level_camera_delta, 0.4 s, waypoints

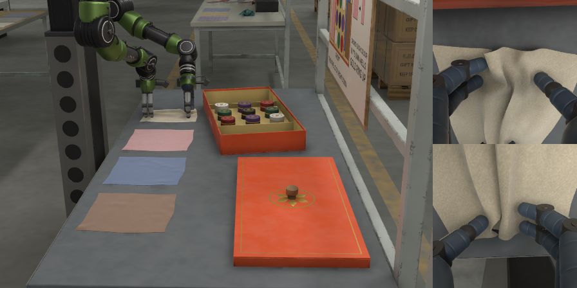R -276 663 2214, 0 100 -1, 0 -1 -100, 33, tips 0 -27 144, 12 23 146, -12 23 146. L -121 662 2218, 0 100 2, 0 2 -100, 55, tips 0 42 145, 12 -28 147, -12 -32 147. Base. Camera 1480, -1 34 94, 100 2 0

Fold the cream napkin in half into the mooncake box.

R500504499500500500467t500525493i500481494m500481495 L500502498499500500446t500466491i500521493m500524493 B500500500
